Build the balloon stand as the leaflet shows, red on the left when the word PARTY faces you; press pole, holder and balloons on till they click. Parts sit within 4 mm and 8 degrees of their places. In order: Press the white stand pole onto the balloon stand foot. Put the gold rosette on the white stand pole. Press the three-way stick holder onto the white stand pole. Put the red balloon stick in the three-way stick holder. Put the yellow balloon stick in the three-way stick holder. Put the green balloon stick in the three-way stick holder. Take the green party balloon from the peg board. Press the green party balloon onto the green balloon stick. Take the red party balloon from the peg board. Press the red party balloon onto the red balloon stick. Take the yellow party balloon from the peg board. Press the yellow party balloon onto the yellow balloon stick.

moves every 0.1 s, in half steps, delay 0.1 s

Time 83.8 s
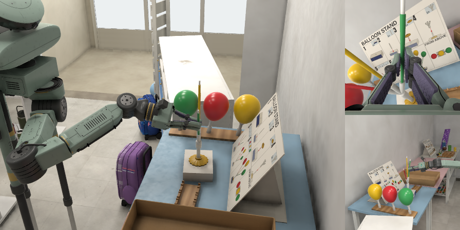C529 R518657521596524490479550416006e388664476

R500510506
R499510504
R501510504
R500510506
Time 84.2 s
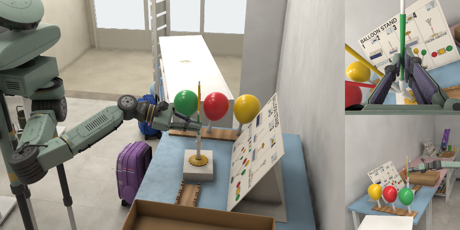C529 R518659522596524490479549416006e388665476

R500510506
R500510506
R501510504
R501508504
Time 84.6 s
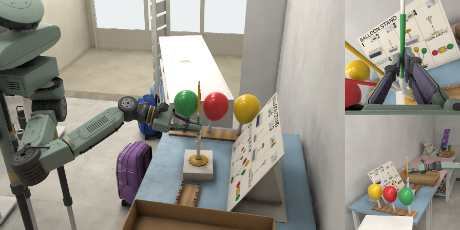C529 R518662524596524490479549416006e389667476

R501506502
hold
hold
R500504500501500502517
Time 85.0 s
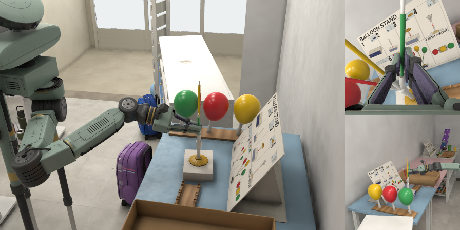C529 R518662524597524490479549416006e389667476

hold
R500500500
hold
hold
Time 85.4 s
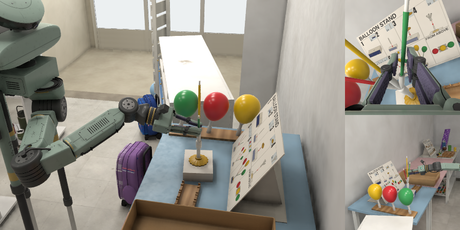C529 R518663524596525490479549416024e389667476

R500500500
R496500501
R484496502
R468490505e473492497
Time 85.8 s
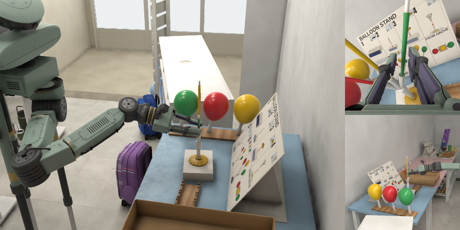C529 R518663524596525490479549416023e389667476

R450480514498500501500e462478494
R443470525494500502500e470464498
R449456542487502505500e494434502
R463444556482504509500
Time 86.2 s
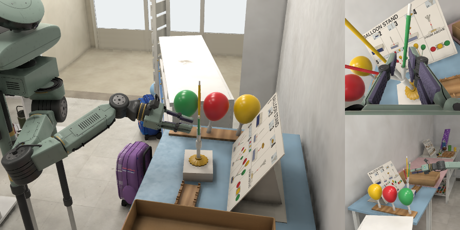C529 R508658528596525489478547415023e383660476

R473438567480504509500
R479438567480504509500
R483444559482504509500
R486454550486504507500e536416530
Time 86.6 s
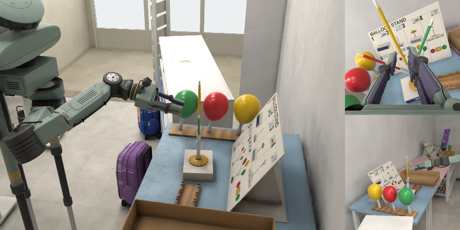C529 R502645541594529482473533409023e393639480

R491468535489502506500
R495480521492502503500
hold
R499498503
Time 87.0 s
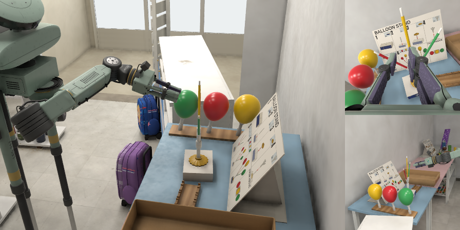C529 R500640547593531479470526408023e396631483

R500500500
hold
R499502504501500502540
R497510520499496504540
R494518543496494508540e531494508
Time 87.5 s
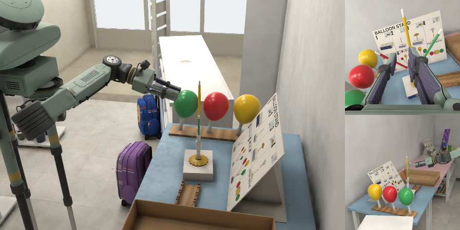C529 R500639547593531478470525408024e396630484

R489532570493490511540e566506517
R486542592492488513540e588506526
R483548602493486515540e602512536
R482546604492486518540e600498547
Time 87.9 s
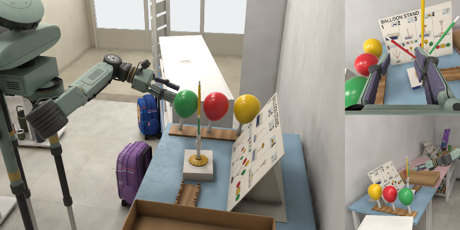C529 R497646563591538484475519405058e413631489

R483548606492484518540
R484546603491486516540e586480563
R481546602491486516540e597504569
R481548602492486518500e595510576
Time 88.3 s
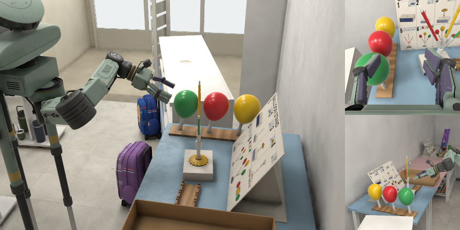C529 R494655582588546490483511402089e427629498

R485544595493486517500
R485536582494488513500
R489526559495490510500
R494516536498494507500
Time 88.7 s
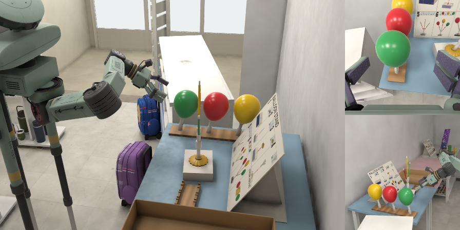C529 R490665603583556495492504400120e445628516

R498508518
hold
hold
hold
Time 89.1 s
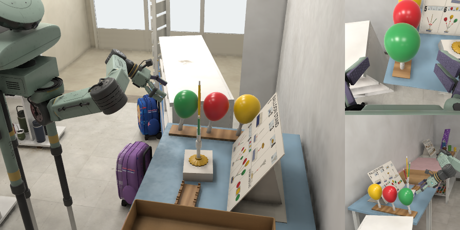C529 R490666606582558496493503400120e447628518

R513510500
R529522498500498500500
R550536497
R565544498
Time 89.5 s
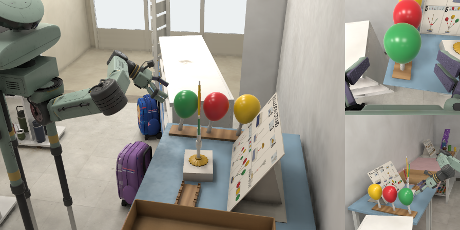C529 R492668606581558497494503400120e447630518

R565544498
R559542498
R550536497
R548534498
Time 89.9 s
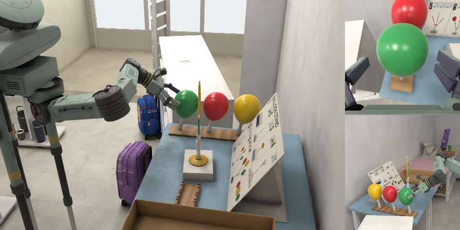C529 R506678606581558497494503400120e450637518

R540528499
R525520499499500498482
R513510500
hold
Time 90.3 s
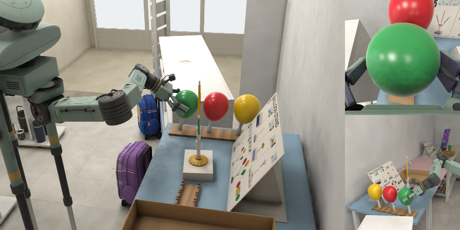C529 R513683605582557497494503400119e451640518

R500498500
hold
hold
hold
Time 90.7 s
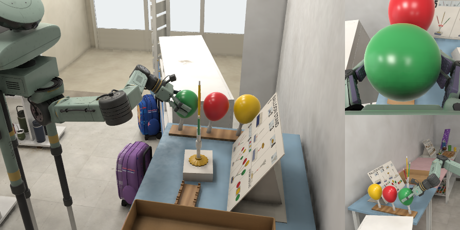C529 R514683605582557497494503400105e451640518

R494496500500500494500
R490492501497500486500
R492484501498500488500
R498478501
